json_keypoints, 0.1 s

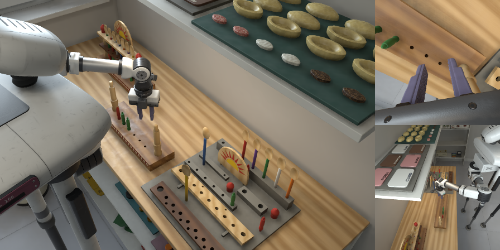R 605 114 165, 1 0 -100, 55 -84 0, 33. Base. Camera -81 -675 1101, 55 47 -69, 65 -76 0
{"arm": {"points": [604.1, 113.7, 285.2, 590.3, 136.4, 165.2, 619.4, 92.0, 165.2]}, "base": [0.0, 0.0, 0.000]}

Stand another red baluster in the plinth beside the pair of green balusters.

{"arm": {"points": [612.7, 52.7, 285.5, 599.1, 74.9, 165.4, 628.1, 30.5, 165.6]}, "base": [-0.2, 0.0, 0.000]}
